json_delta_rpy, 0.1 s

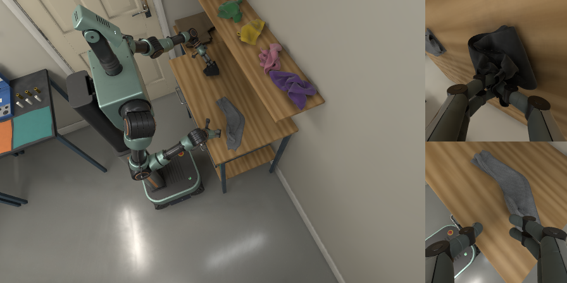R 380 -149 933, 46 41 -79, 78 -62 13, 39, tips 0 -29 146, 12 27 147, -12 28 147. L 580 394 854, 34 -62 -71, 30 78 -54, 0, tips 0 7 145, 12 -6 148, -12 -4 146. Base. Camera 206 -791 2148, 11 43 -90, 93 -37 -6

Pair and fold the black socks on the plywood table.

{"left": {"position": {"x": 0.2, "y": 0.0, "z": -0.4}}}
